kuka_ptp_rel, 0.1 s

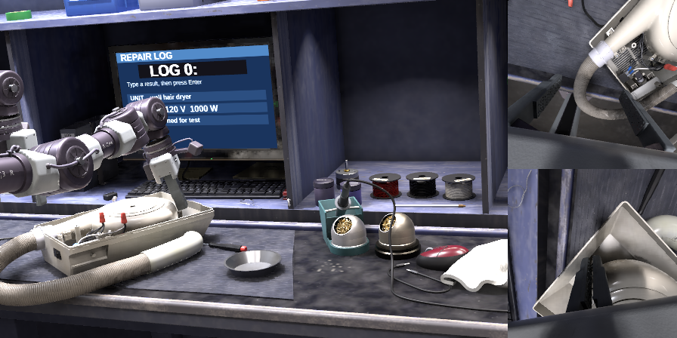R joints 75 8 -11 28 4 -94 60, 749 -326 981, 12 -22 -97, -92 -39 -3, 5. L joints 134 -14 -134 83 -37 48 -167, 508 -79 1078, 0 0 -100, 0 -100 0, 104. Torso joints 735. Camera -829 -1184 1507, 89 38 -24, 37 -92 -10

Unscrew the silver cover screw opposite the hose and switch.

R: PTP_REL {A1 -0.01, A2 0.55, A3 2.77, A4 0.16, A5 -4.05, A6 0.21, A7 -4.94}
R: GRIP(0.0)
L: PTP_REL {A1 -0.02, A2 -0.03, A3 -0.02, A4 -0.06, A5 0.00, A6 0.03, A7 -0.01}
